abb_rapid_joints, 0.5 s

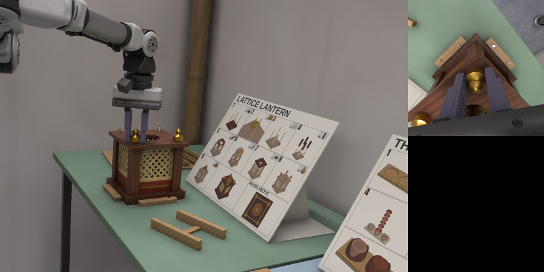R joints 100 109 -90 132 -75 77 149, 538 -190 168, 0 1 -100, -88 48 0, 25. Torso joints 662. Base. Camera 160 -1197 420, 48 85 -22, 88 -47 9
MoveAbsJ [100.2,108.7,-89.6,132.1,-75.3,77.5,149.1], vmax, fine, tool0;
g_MoveTo 24.6;
Set_torso [662.2];
Set_base [0.0,0.0,0.0];

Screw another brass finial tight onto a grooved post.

MoveAbsJ [100.0,106.4,-88.7,132.0,-76.6,79.9,124.5], vmax, fine, tool0;
g_MoveTo 39.7;
Set_base [-0.1,0.0,0.0];
